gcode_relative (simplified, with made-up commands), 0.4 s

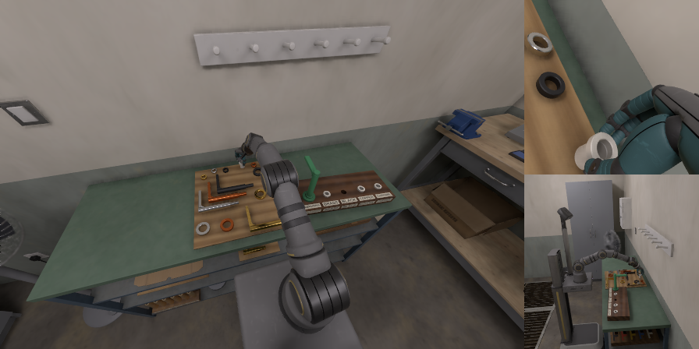R 693 68 58, 1 0 -100, 92 40 0, 25, tips 13 19 104, 18 56 105, 3 57 105. Base. Camera 17 138 688, 65 -18 -74, -26 -97 0

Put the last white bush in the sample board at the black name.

G91 G1 X-36.0 Y-48.4 Z59.3 A0.0 B0.4 C-7.1 S9.9
